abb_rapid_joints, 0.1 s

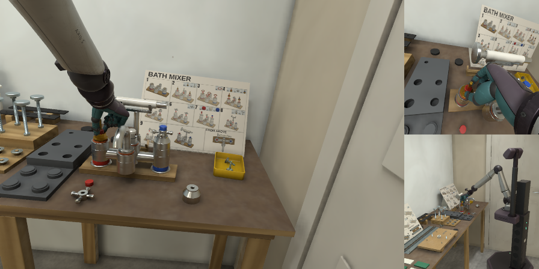R joints 1 24 15 107 -3 6 26, 589 157 130, 7 35 -93, 99 -10 4, 7, tips 15 30 124, 15 60 126, 7 44 71, -10 40 63, -21 39 57. Torso joints 604. Base. Camera 35 -284 407, 90 23 -36, 29 -95 12
MoveAbsJ [0.7,24.2,14.9,106.6,-3.0,6.4,25.8], vmax, fine, tool0;
g_MoveTo 7.1;
Set_thumb [15.3,29.8,124.4];
Set_index [15.5,60.2,125.6];
Set_middle [6.7,43.6,70.9];
Set_ring [-9.7,39.9,62.9];
Set_little [-21.0,39.5,56.5];
Set_torso [604.2];
Set_base [0.0,0.0,0.0];

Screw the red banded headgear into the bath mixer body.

MoveAbsJ [-19.7,23.1,-6.4,107.7,-2.6,5.8,37.7], vmax, fine, tool0;
g_MoveTo 0.0;
Set_thumb [15.2,35.7,123.2];
Set_index [16.5,53.3,123.7];
Set_middle [6.7,43.5,68.5];
Set_ring [-9.7,39.9,60.6];
Set_little [-21.1,39.5,55.0];
